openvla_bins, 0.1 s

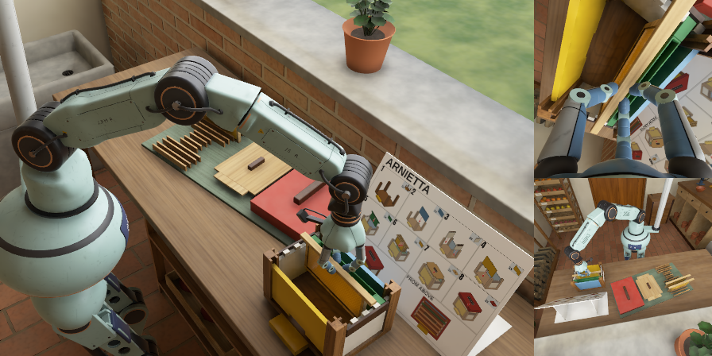R 156 190 1241, -1 74 67, 81 -38 44, 17, tips 0 -16 147, 14 10 147, -14 10 147. Base. Camera 1131, 0 -75 -66

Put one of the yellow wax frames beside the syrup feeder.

128 130 130 128 128 128 4 128 128 128 128 128 128 128 128 128 128 128 128
